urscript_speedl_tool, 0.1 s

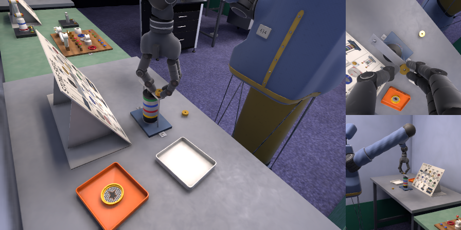R -15 347 533, 0 100 0, 97 0 -25, 15, tips 0 -20 176, 15 16 177, -15 19 178. Base. Camera 1347, 5 65 76, 100 -8 0

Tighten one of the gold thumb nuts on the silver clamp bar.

speedl(in_tool([0.000, 0.000, 0.000, 0.00, -0.02, 1.81]), a=5)
rq_move(255)
set_thumb([0.000, 0.000, 0.000])
set_index([0.000, 0.000, 0.000])
set_middle([0.000, 0.000, 0.000])
set_base([0.000, 0.000, 0.00])
